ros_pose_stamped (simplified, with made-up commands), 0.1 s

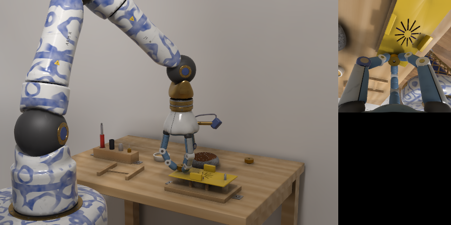R 387 -157 57, 0 0 -100, -100 7 0, 20, tips 0 -19 146, 16 8 146, -15 8 145. Base. Camera -644 -755 454, 83 51 -21, 52 -85 -1
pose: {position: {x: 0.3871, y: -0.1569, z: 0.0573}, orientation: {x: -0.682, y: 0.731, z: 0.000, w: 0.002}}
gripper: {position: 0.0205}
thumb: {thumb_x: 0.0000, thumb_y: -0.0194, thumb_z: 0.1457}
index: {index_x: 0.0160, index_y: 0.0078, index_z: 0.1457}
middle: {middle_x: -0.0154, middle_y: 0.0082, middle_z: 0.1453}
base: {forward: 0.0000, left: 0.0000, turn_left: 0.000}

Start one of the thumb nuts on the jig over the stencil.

pose: {position: {x: 0.3871, y: -0.1568, z: 0.0571}, orientation: {x: -0.570, y: 0.822, z: -0.001, w: 0.002}}
gripper: {position: 0.0077}
thumb: {thumb_x: 0.0000, thumb_y: -0.0204, thumb_z: 0.1456}
index: {index_x: 0.0170, index_y: 0.0078, index_z: 0.1456}
middle: {middle_x: -0.0164, middle_y: 0.0082, middle_z: 0.1453}
base: {forward: -0.0001, left: 0.0000, turn_left: 0.000}
